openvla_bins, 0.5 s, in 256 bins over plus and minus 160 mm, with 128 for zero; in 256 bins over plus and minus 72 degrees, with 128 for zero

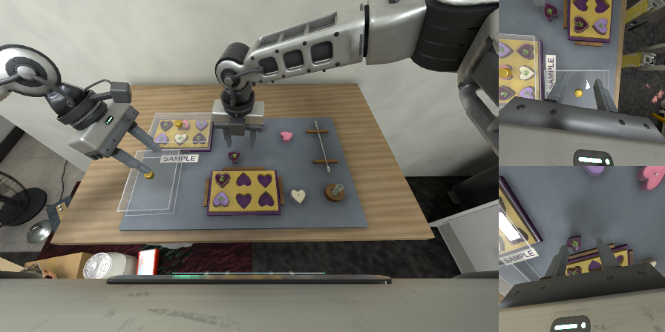R -23 -63 514, 0 53 85, 100 6 -4, 51. L -218 -18 416, 42 54 73, -16 83 -53, 46. Base. Head 0 58. Camera 479, 0 -53 -85

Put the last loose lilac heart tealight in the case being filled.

166 65 170 129 175 204 119 128 128 128 128 128 128 107 128 128 128 128 128
